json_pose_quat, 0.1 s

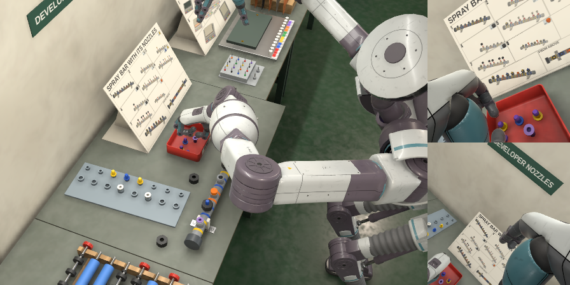R 682 -195 501, 0 0 -100, 100 0 0, 119, tips 21 -14 152, 30 130 154, 6 130 155. L 762 -76 75, 7 -1 -100, -100 5 -7, 11, tips 24 -35 133, 26 -80 136, 9 -54 92. Base. Camera 605 1161 1398, 4 -68 -73, -99 -10 4
{"right": {"position": [0.682, -0.195, 0.501], "rotation": [0.001, -0.707, -0.707, 0.001], "gripper": 0.119, "thumb": [0.021, -0.014, 0.152], "index": [0.030, 0.130, 0.154], "middle": [0.006, 0.130, 0.155]}, "left": {"position": [0.762, -0.076, 0.075], "rotation": [0.023, -0.690, 0.723, -0.027], "gripper": 0.011, "thumb": [0.024, -0.035, 0.133], "index": [0.026, -0.080, 0.136], "middle": [0.009, -0.054, 0.092]}, "base": [0.000, 0.000, 0.000]}

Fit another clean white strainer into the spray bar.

{"left": {"position": [0.764, -0.069, 0.122], "rotation": [0.022, -0.680, 0.732, -0.027], "gripper": 0.012, "middle": [0.009, -0.055, 0.093]}}
